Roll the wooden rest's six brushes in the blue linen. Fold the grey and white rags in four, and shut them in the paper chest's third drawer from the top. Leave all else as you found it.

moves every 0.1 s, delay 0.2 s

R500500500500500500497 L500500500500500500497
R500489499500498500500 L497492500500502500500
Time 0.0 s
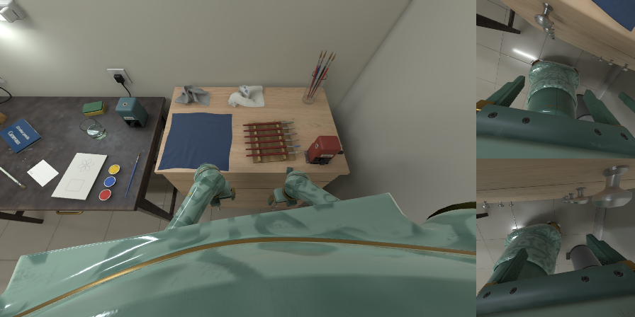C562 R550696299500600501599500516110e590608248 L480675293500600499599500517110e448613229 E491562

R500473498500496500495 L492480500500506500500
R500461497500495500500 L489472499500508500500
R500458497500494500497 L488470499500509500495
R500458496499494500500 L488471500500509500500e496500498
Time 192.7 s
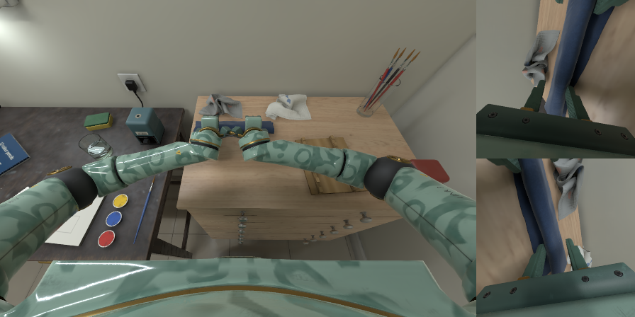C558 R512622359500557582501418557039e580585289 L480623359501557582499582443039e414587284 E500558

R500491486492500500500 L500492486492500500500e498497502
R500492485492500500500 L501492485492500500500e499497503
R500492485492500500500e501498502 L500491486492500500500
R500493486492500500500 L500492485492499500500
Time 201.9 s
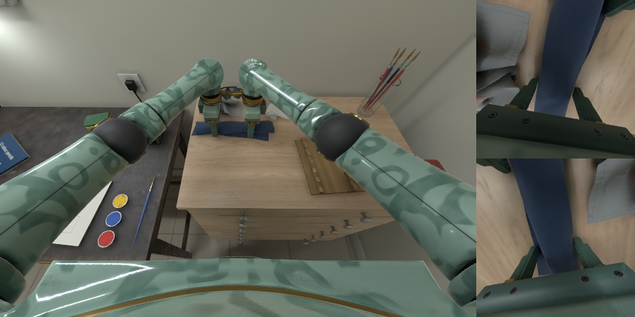C558 R512629362500600498500502600067e550567301 L480630362500600498499498400067e443570301 E500558

R500500500500500500497 L500499500500500500497
L500499500
L500499500500500500497
R500499499 L500500499
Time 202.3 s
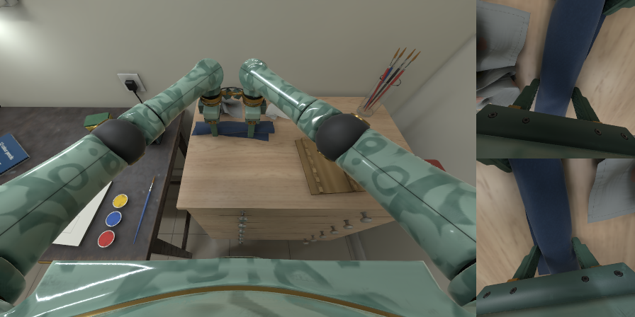C558 R512629362500600498500502600061e550567301 L480630362500600498499498400061e443570301 E500558

hold
hold
R500500499500500500497
L500499500500500500497
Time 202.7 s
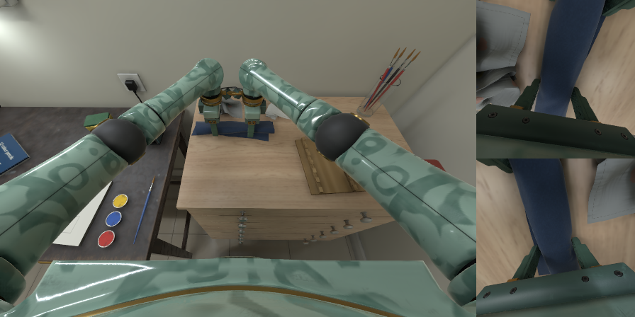C558 R512629362500600498500502600061e550567301 L480630362500600498499498400058e443570301 E500558

R500499500500500500497
R500499500 L500499499500500500497
R500499500500500500497
L500500499500500500497
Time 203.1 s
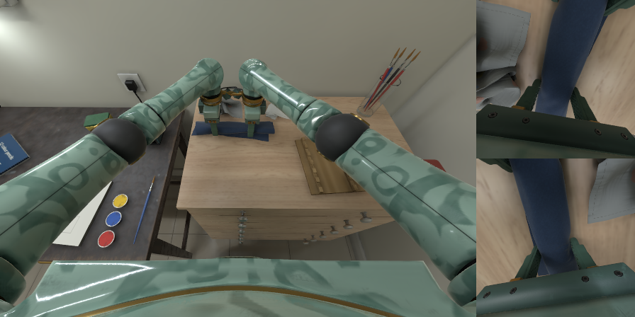C558 R512629362500600498500502600055e550567301 L480630363500600498499498400055e443570301 E500558

R500499499500500500497
hold
L500499500
hold
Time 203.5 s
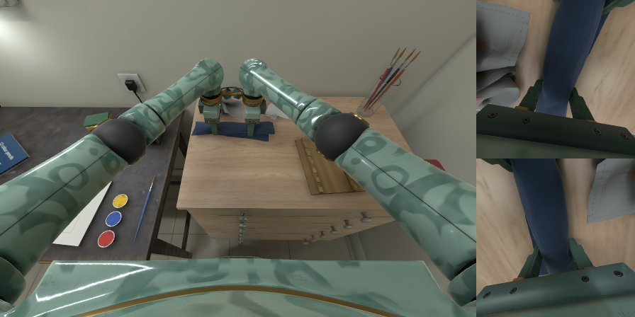C558 R512629362500600498500502600049e550567301 L480630362500600498499498400049e443570301 E500558

R500500500500500500497 L500499500500500500497
hold
R500499499500500500497 L500499499500500500497
R500499499
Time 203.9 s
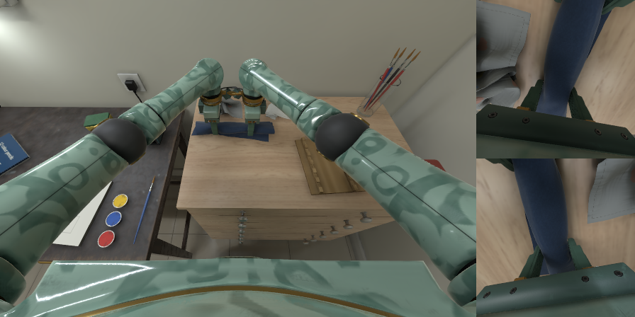C558 R512629362500600498501502600046e550567301 L480630363500600498499498400046e443570301 E500558

hold
hold
hold
R500500499500500500497 L500500500500500500497
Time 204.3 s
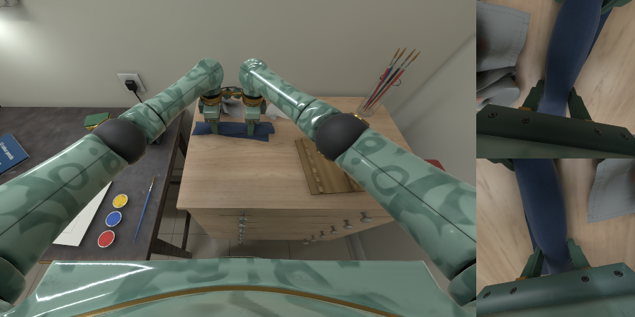C558 R512629362500600498501502600044e550567301 L480630362500600498499498400043e443570301 E500558

hold
R500499500500500500497 L500499499500500500497
R500499500
R500499499500500500497 L500499499500500500497
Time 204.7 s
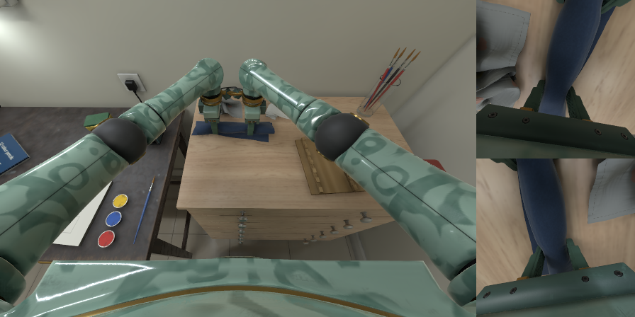C558 R512629362500600498501502600041e550567301 L480630363500600498499498400040e443570301 E500558

hold
hold
hold
R500500500500500500497 L500500500500500500497
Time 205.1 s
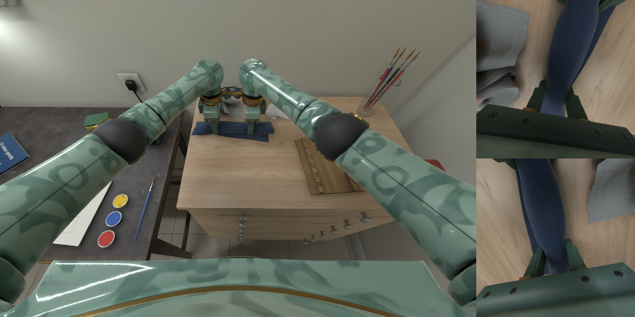C558 R512629362500600498501502600036e550567301 L480630362500600498499498400035e443570301 E500558

hold
L500499500501499500497
hold
L500500500500500500500
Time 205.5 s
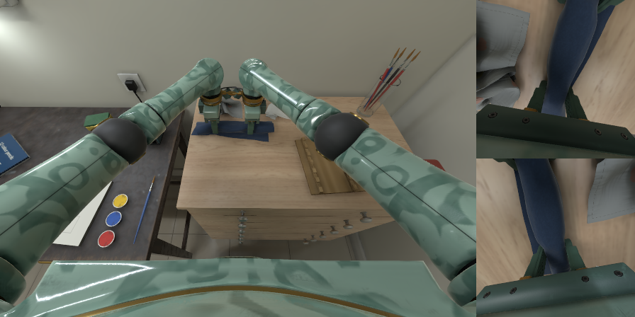C558 R512629362500600498501502600035e549567302 L480630363500600498499498400033e443570301 E500558

hold
hold
hold
hold
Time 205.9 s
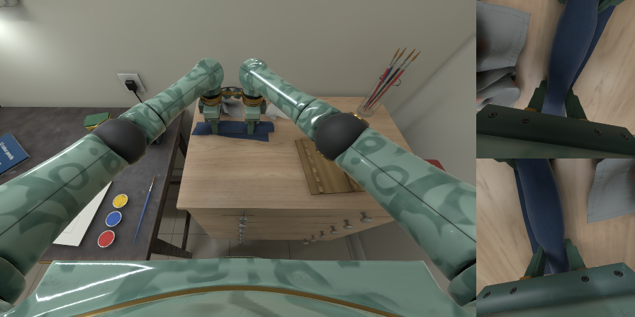C558 R512629362500600498501502600035e549567302 L480630363500600498499498400033e443570301 E500558

hold
hold
hold
hold
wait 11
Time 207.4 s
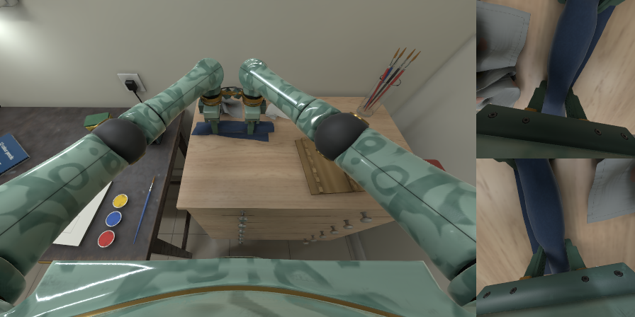C558 R512629362500600498501502600035e549567302 L480630363500600498499498400033e443570301 E500558

hold
hold
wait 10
R501498500507500500500 L500498500507500500500
R501497500514500500500 L501497500514500500500
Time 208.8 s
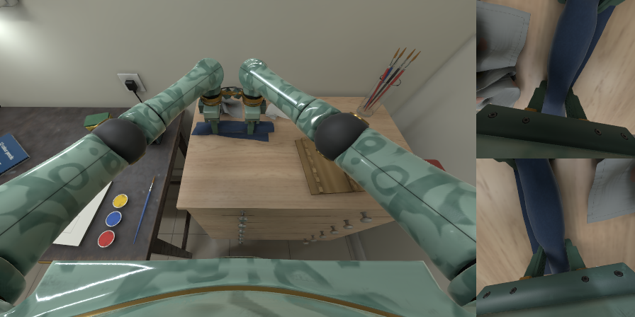C558 R512629362500600498501502600035e549567302 L480630363500600498499498400033e443570301 E500558

R502496499517499500500 L502496499517500500500
R502495499517499500500 L502495499516500500500
R502495499517500500500 L502496500516500500500
R502496500516500500500 L502496500517500499500
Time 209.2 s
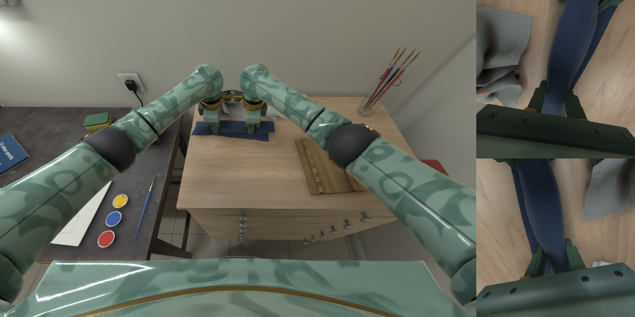C558 R513628363500599514501486599035e559573299 L480629363500599514499514401033e435575299 E500558

R501497500516500500500 L501496500517500499500
R501497501516499500500 L501496501516500500500
R502497501516499500500 L502497501515500500500
R502497501516500500500 L502496501516500500500
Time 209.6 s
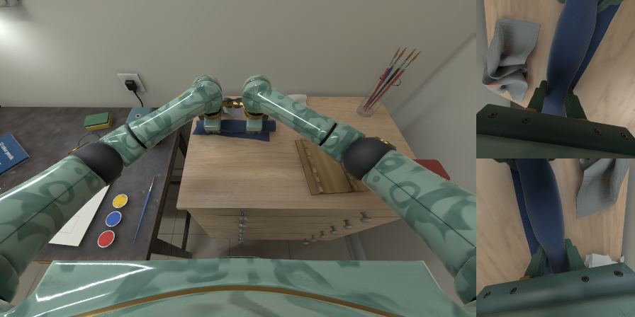C558 R513626363500593537501463593035e569579296 L481627363500593538499538407033e427581294 E500558

R502497500516500500500 L502496501516500500500
R501497500516500499497 L501496501516500499500
R501497501516500499500 L501497501516500499500
R501498501516500500497 L501497501516500500497
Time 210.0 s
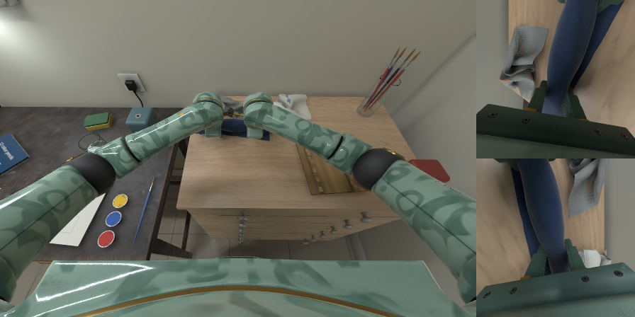C558 R514625363500582558501442582034e575583292 L482626363500582558499558418032e423584290 E500558

R501498501516500500500 L501498501516500500500
R502498501516500500497 L502498500516500500497
R501498501516500500500e506504494 L501498500516500500500
R501497501515500500497 L501497500515500500497
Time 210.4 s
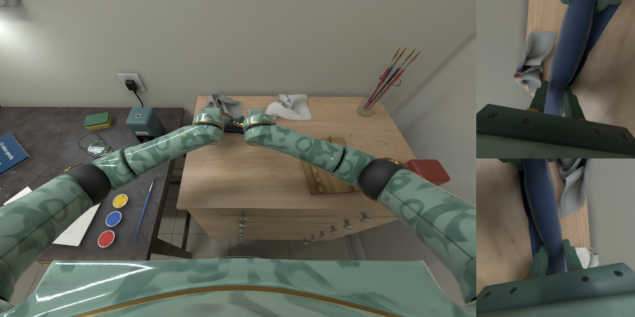C558 R514624364501566575501425566029e578587288 L482625364500566575499575434029e420588286 E500558

R500498500509500500500 L500498500509500500500
R500499500503500500497 L500499500504500500497
R500499500
R500500500500500500497 L500500499500500500497
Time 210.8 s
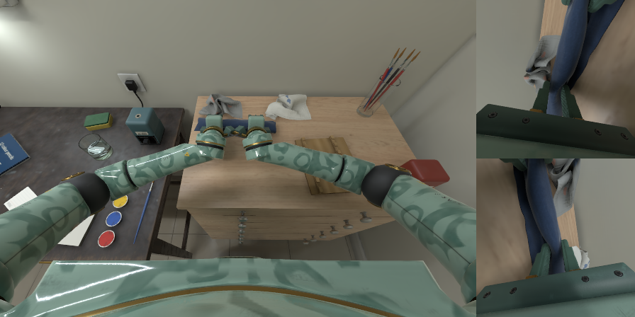C558 R515623364501550586500414550023e580589286 L482625364501551586499586449022e419591283 E500558

hold
R500499499500500500497 L500499500500500500497
hold
R500500500500500500497 L500500500500500500497
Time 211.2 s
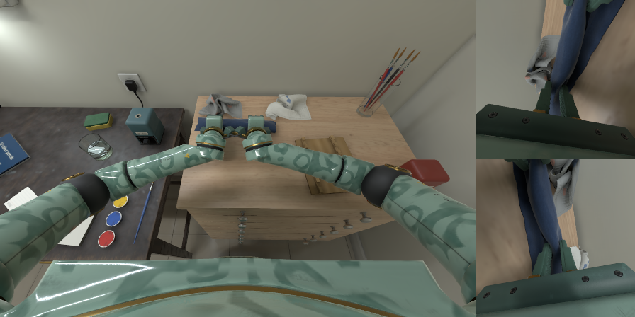C558 R515623364501550587501413550017e580589286 L482624364501550587499587450017e419591283 E500558

hold
L500500499500500500497
hold
L500499500500500500497
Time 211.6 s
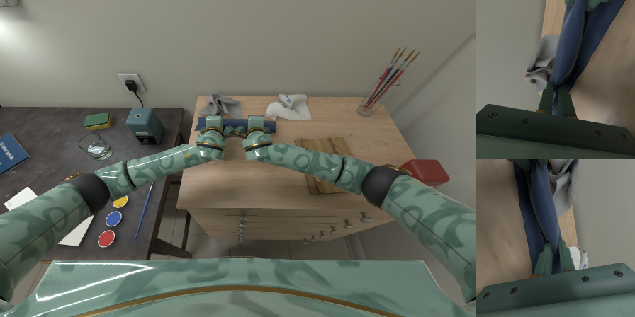C558 R515623364501550587501413550014e580589286 L482624364500550587499587450011e419591283 E500558

hold
hold
hold
hold
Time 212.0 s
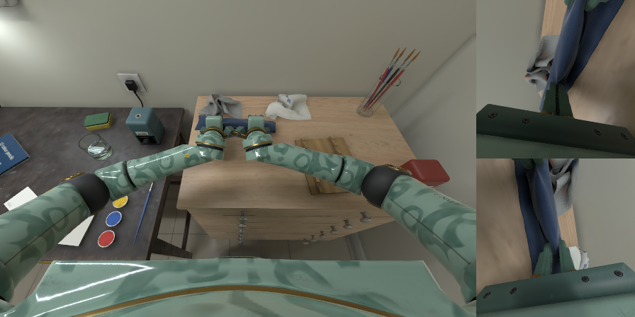C558 R515623364501550587501413550014e580589286 L482625364500550587499587450003e419591283 E500558

L500499500500500500507
hold
hold
R500500500500500500497
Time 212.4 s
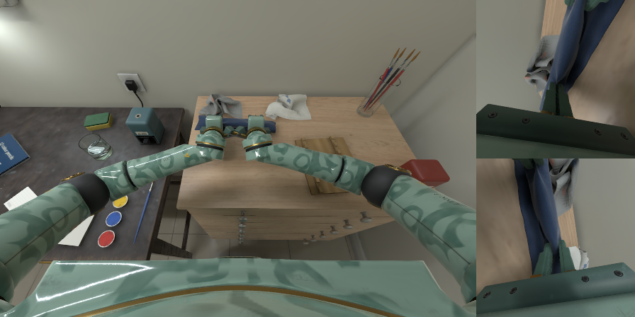C558 R515623364501550587501413550014e580589286 L482624364500550586499586450003e419591283 E500558

L500500499
R501501497498500500500 L500501497499500500500
R501502493495500500500 L500502494496500500500
R501503491494500499500 L500503491494500500500
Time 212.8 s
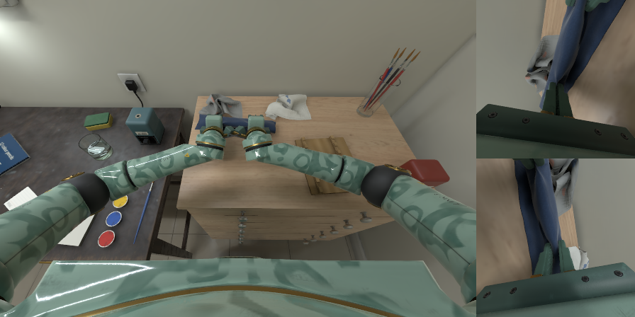C558 R515623364501550587501413550013e579589286 L482624364500550587499587450002e419591283 E500558

R501503491493500499500 L500503491493500500500
R501504491493499500497 L500503491493500500500
R501504491493500500500 L501503492493500500500
R500502494495500500500 L501502494
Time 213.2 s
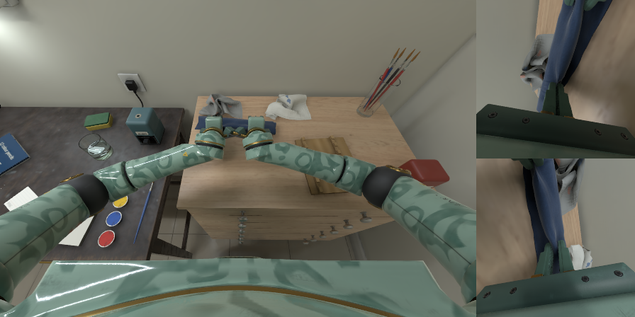C558 R515624361501556583500417556012e580589285 L482625361501556583499583444002e418591282 E500558

R500500497498500500497 L500500497
hold
hold
hold
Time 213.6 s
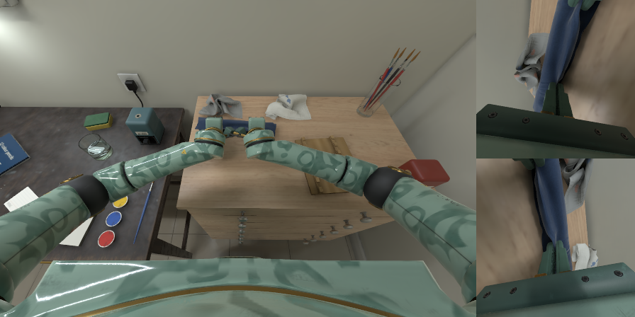C558 R515625359500561579500421561005e581589285 L482626359501561579499579439002e418592282 E500558

hold
R500499501500500500510 L500499500499500500510
R500498501500500500516 L500498501499500500518
R500497501 L500497502
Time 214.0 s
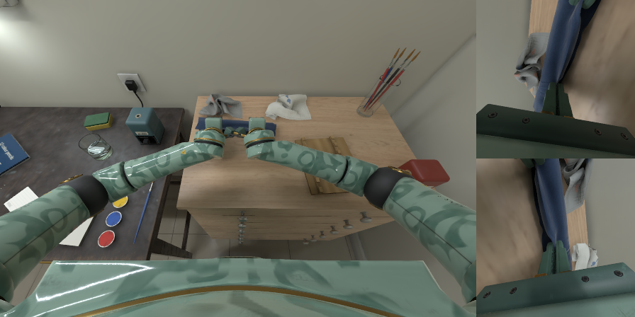C558 R515625359500561579500421561005e581589285 L482626359501561579499579439005e418592282 E500558

R499497501500500500510 L500497501500500500510
R499497501 L500497501
R500497501 L500497500
R501497497499500500500 L500498497
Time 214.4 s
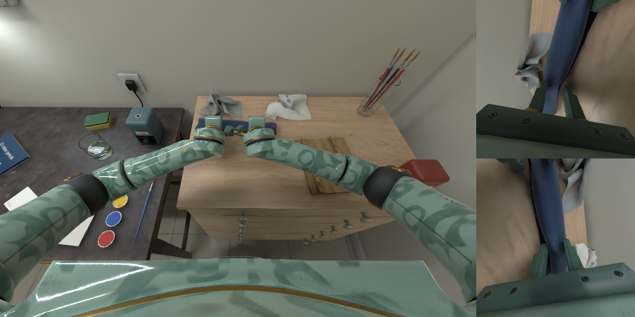C558 R515624359500561579500421561031e580589285 L482625360501562579499579438030e418591282 E500558

R501498493 L500498493499500500500
R500498490499500500500 L500498490
R499498490498500500500 L500498490498500500500
R500498490 L500498490
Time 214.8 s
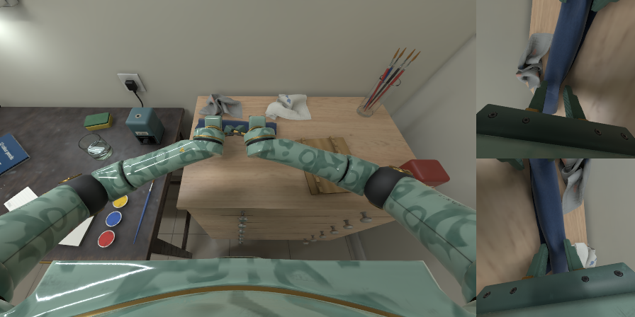C558 R515623358500562578500422562031e581589285 L482625358501563578499578437030e418591282 E500558

R500498490498500500500 L500498490498499500500
R500494489496500500500 L500494489496500500500
R500489489493500500500 L500489489493500500500
R500487489492500500500 L500487489492500500500
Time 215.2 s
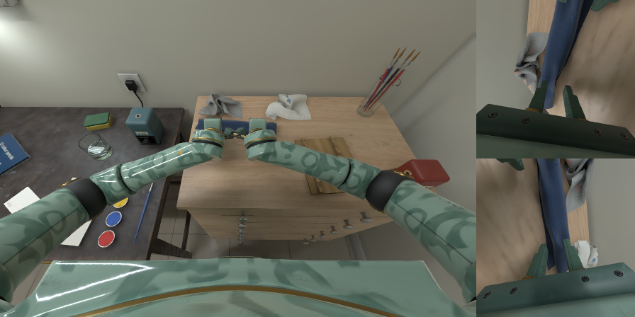C558 R515622354500565576500424565031e582590284 L482624354500565576500576435030e417593280 E500558

R499487489492500500500 L501487489492500500500
R500487489492500500500e497497504 L500487489492500500500e503498504
R500488489493500500500e497497504 L500488489493500500500e503497504
R500492493495500500500 L500492493
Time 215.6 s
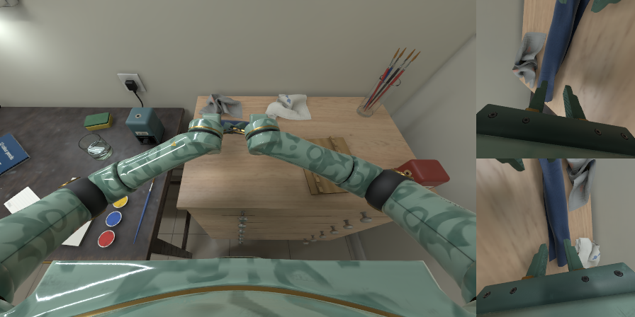C558 R515617349500573569500431573031e581590284 L482619349501573568499568427030e418593281 E500558

L500497497498500501500
R500499500
hold
R501499500500500500505 L499499499
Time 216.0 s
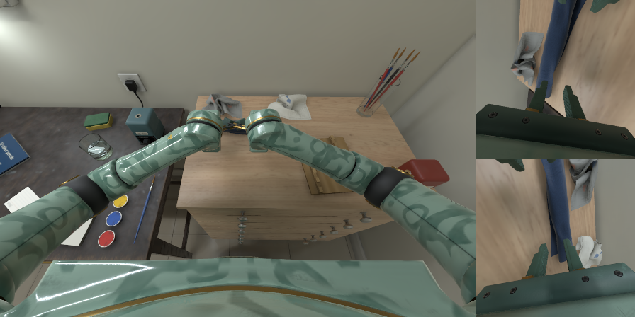C558 R515615347500577564500436577031e580589285 L482616347500577564499564423030e419592282 E500558

R507499504497500504500 L495496496498500500500
R515499508493499509510 L489494493496499500500
R518499509491499512500 L487492492495500500500
R518498509491499513505 L487492491495500500500
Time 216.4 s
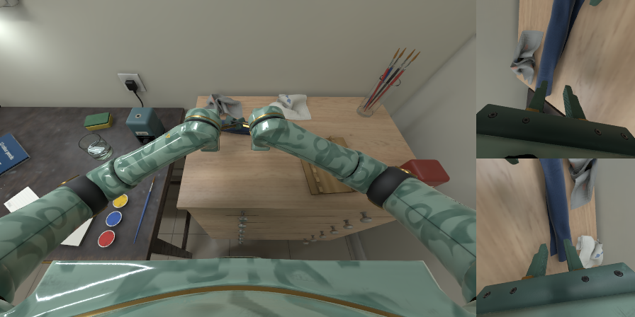C558 R517615348497579562503438579031e582589285 L481615346500578563499563422030e419592282 E500558

R518498509491498512500 L487492491496500500500
R519498509491498512505 L486493491496500500500
R518497509492499512500 L486492491495500500500
R518497509492498512505 L487492491495500500500
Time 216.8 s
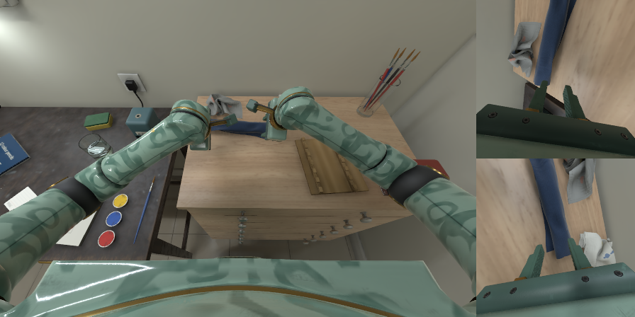C558 R524614352481584551510451586051e592585284 L475612342501582558499558418030e415591281 E500558

R517500510491497513500 L487493492495499500500
R516503511491496515504 L487494492495499500500
R515505511492495515500 L486494492496500500500
R516505510492494515506 L486494491496500500500
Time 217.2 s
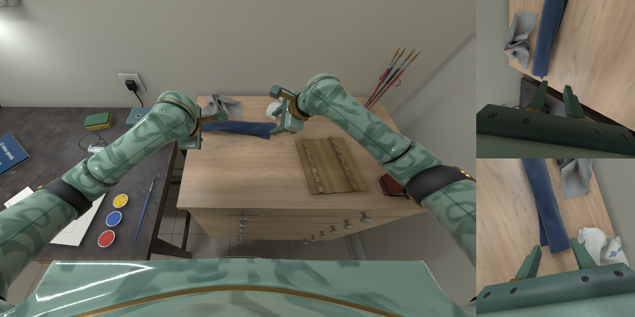C558 R532614356464585539515464592060e599582282 L470609339501586552500552414030e411590280 E500558

R516504510492494515500 L486495491496500501500
R516503510492495515504 L487494491496500500500
R516503510492495515500 L487495491495500500500
R515503510492495514500 L487495492496500500500
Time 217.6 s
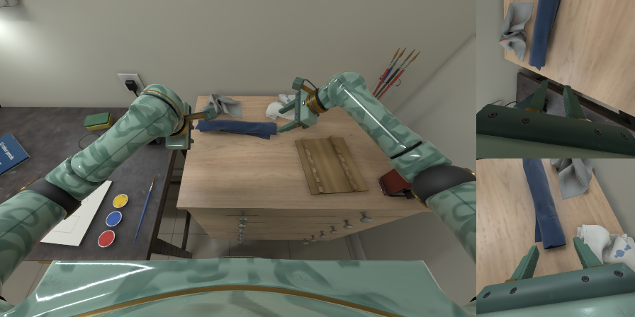C558 R538616361443578525514479597070e600581281 L464607335500588547499547412030e406588279 E500558

R509501506495497509500 L492497495497500500500
R503500502 L497498498
hold
hold
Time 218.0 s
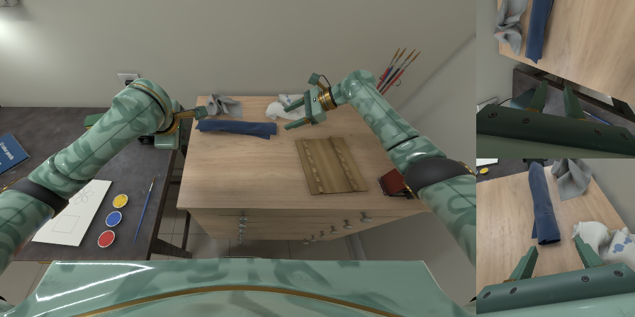C558 R543617364430570514511490599070e597580285 L460605333501591542499542409030e402585278 E500558

R504494501501500494497
R508488502502501488500
R511484502502501485497
R511485502502501484500
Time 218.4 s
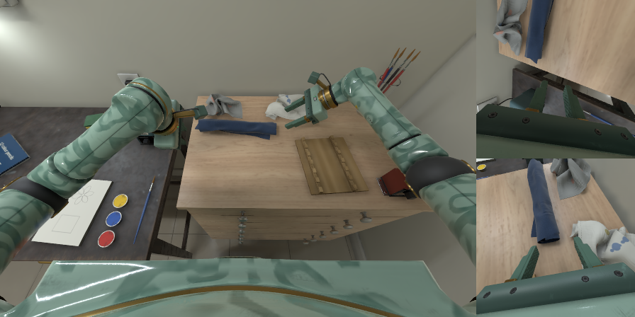C558 R544616364434573515510489599067e597579285 L460605333501591542499542409030e402585279 E500558

R511485503502501484497
R511485503502502485500
R511484503502502485497
R510485503501502486500
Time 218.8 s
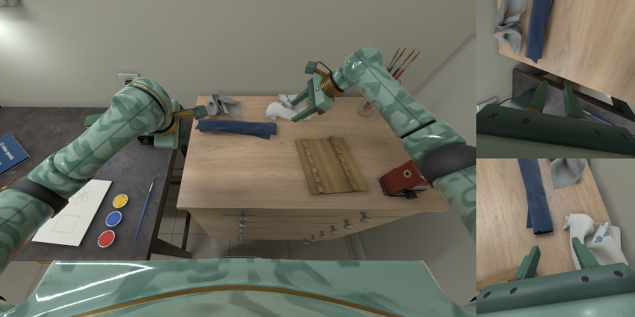C558 R549609366452586519509483598061e601573287 L460605333501591542499542409030e402585279 E500558

R509491504499507491497
R507499505497514497500
R507503506497518500497
R507503506497518501500
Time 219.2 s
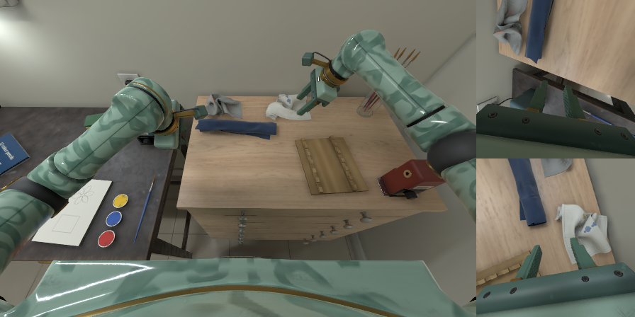C558 R553605367468592522514482597055e601567290 L460605333501591542499542409030e402585279 E500558

R507502506497518501497
R507502506497518501500
R507502506497518501497
R507502505497518501500
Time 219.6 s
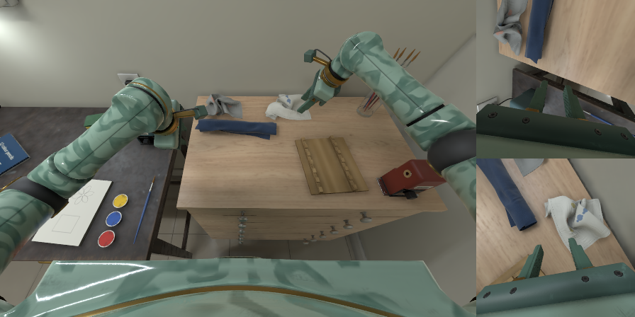C558 R556606370473593526540486591049e601566291 L460605333501591542499542409030e402585279 E500558

R507503505497518500497
R507503505497518500500
R507502506497518501500
R507502506497518501497
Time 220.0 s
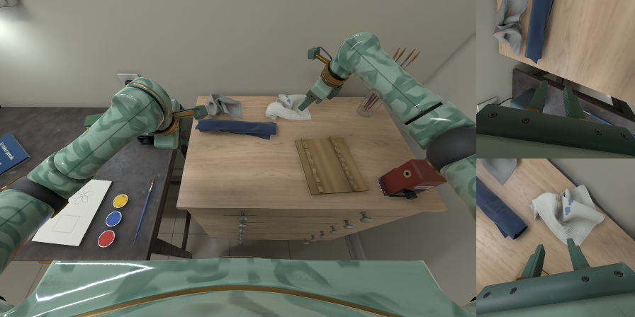C558 R559608373480594528562491578043e600566292 L460605333501591542499542409030e402585279 E500558

R508503505497518500500
R508503505497518500500
R507502505497518501500
R507502505497518501497
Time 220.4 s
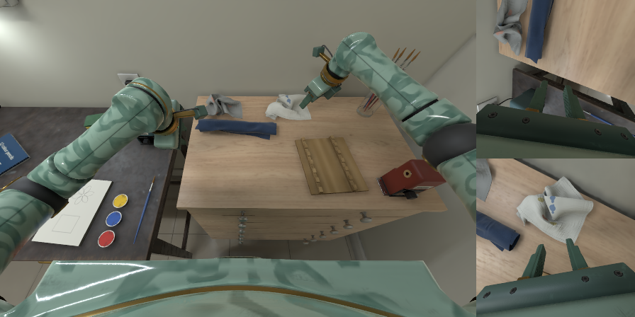C558 R562609375486595528581495559040e598565293 L460605333501591542499542409030e402585279 E500558

R507502505497518501500
R507502505496518500500
R507502505496518500500
R506502504497517500500
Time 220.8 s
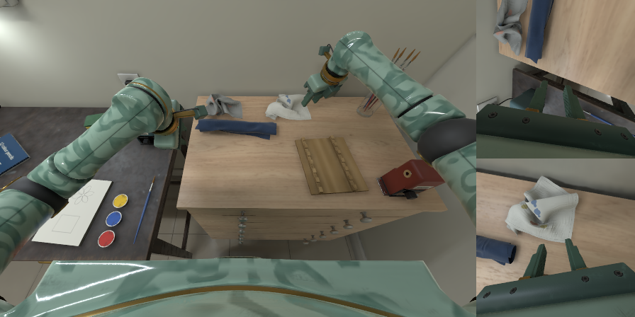C558 R565610377491596526593499536037e596564295 L460605333501591542499542409030e402585279 E500558

R504501502499511500500
R502500501500504500497
hold
hold
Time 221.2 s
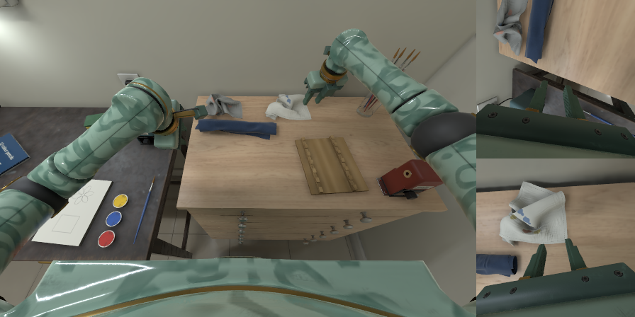C558 R567611379496597524599500517037e593562297 L460605333501591542499542409030e402585279 E500558

R499499499
hold
hold
hold
R500499500
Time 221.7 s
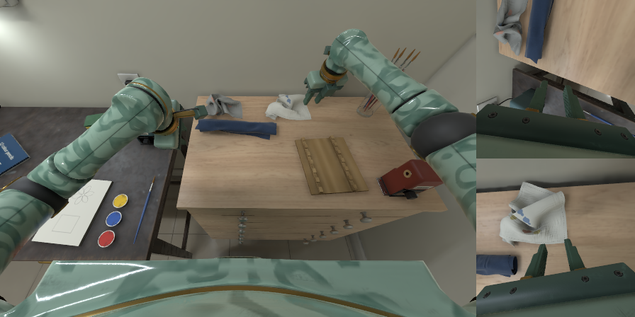C558 R567611379496597524599500517034e593562297 L460605333501591542499542409030e402585279 E500558

R500498500e503502501 L500499499e500502504
Re505505502 L500498499e499503508
Re507509503 Le497504512
R500498500e507511504 Le496503514
Re507513504 Le495503516
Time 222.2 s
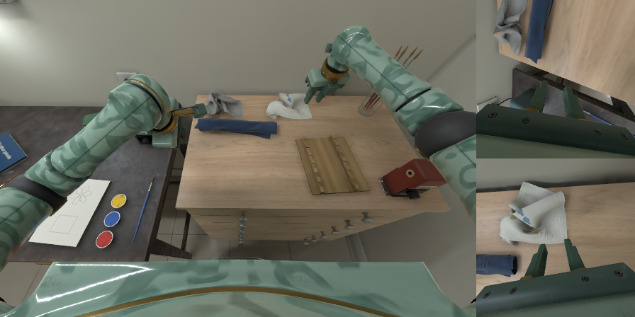C558 R567608378496597524599500517034e594561297 L460602332501591542499542409030e401583279 E500558

Re507513505 L500499500e495501517
R500500500e507512505 Le494500516
Re506510505 L500500500e495500514
R500500499e504508504 L500500499e496500511
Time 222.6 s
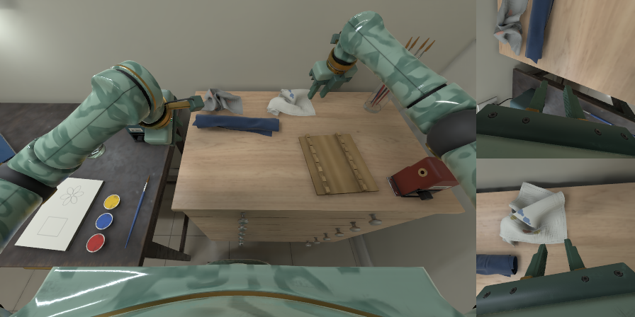C558 R567600375496597524599500517034e597558295 L460594329500591542499542409030e399577282 E500558

Re502506503 Le498500507
hold
hold
hold
